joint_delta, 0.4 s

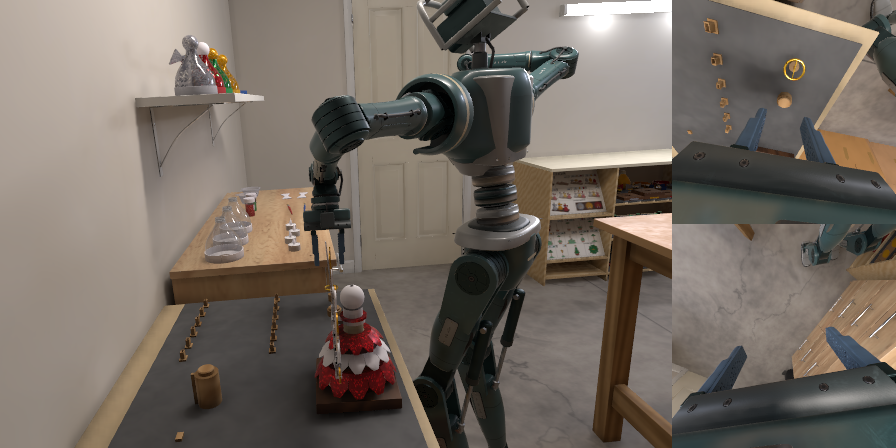R joints 42 119 -24 130 -60 92 -156, 248 -397 1186, 0 0 -100, 0 100 0, 110. L joints 51 94 -83 134 -112 82 -1, 219 403 931, -18 20 -96, -72 -70 -1, 48. Torso joints 481. Base. Camera -484 1193 1306, 63 -73 -26, -77 -64 -5

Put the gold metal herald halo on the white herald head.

L448499447462436252507500 B500500500
